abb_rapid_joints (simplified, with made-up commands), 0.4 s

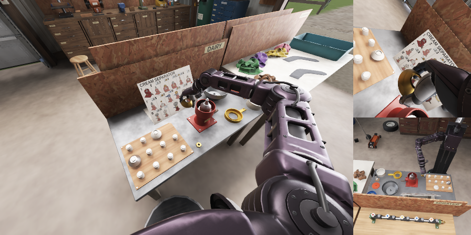R joints 82 55 -91 85 91 -51 -9, 562 -233 224, -7 -5 -100, 79 61 -9, 56, tips 13 5 105, 20 76 105, 5 71 105, -9 36 47, -18 35 43. Torso joints 693. Base. Head -18 50. Camera 124 -27 680, 61 -20 -77, -31 -95 0
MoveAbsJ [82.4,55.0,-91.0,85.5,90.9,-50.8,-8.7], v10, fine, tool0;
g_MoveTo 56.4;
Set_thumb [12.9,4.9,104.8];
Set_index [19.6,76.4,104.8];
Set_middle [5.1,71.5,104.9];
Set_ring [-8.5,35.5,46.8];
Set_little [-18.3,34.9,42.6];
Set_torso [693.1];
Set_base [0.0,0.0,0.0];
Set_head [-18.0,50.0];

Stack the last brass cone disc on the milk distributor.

MoveAbsJ [82.3,58.5,-88.3,70.4,100.8,-54.7,-24.9], v300, fine, tool0;
g_MoveTo 41.5;
Set_thumb [14.3,18.5,104.6];
Set_index [18.8,67.9,105.3];
Set_middle [5.1,70.5,104.9];
Set_ring [-8.8,34.8,47.3];
Set_little [-17.9,34.9,42.6];
Set_torso [691.4];
